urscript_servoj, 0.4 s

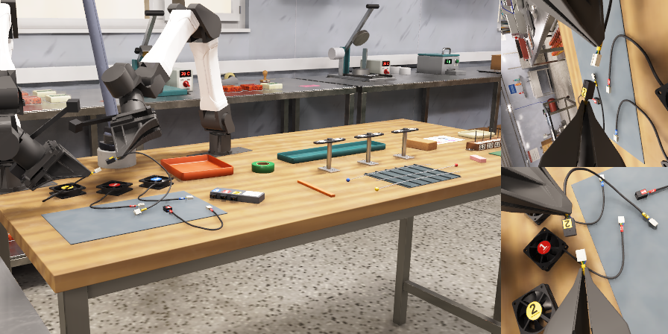R joints -19 -9 143 50 46 87, 278 -215 69, 17 68 -72, 96 -28 -4, 3. L joints 72 14 120 -6 131 102, 289 -141 95, 81 -36 -47, -30 43 -85, 3. Camera 1400 -715 369, -74 63 -24, 64 76 1
servoj([-0.3235, -0.1562, 2.5039, 0.8743, 0.8057, 1.5121]) # right
rq_move(244) # right
servoj([1.2514, 0.2507, 2.0905, -0.1034, 2.2835, 1.7760]) # left
rq_move(244) # left

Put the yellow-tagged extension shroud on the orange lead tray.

servoj([-0.3014, -0.1600, 2.5156, 0.8792, 0.7500, 1.5398]) # right
rq_move(255) # right
rq_move(255) # left
